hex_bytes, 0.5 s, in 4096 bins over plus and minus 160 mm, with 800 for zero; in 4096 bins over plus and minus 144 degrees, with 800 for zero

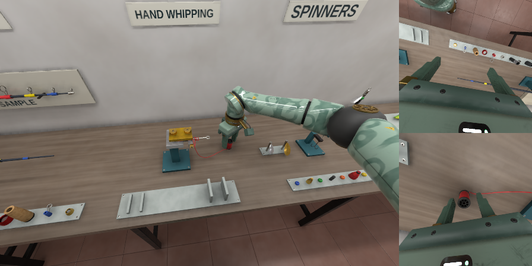R 129 487 431, 0 100 0, -76 0 -65, 50. L -465 241 133, 0 100 0, -99 0 -14, 110. Base. Head -8 45. Camera 524, 0 71 71, 100 0 0

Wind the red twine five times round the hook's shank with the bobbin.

8017DB8488008007FEFFE800800800800800800000800800800800800
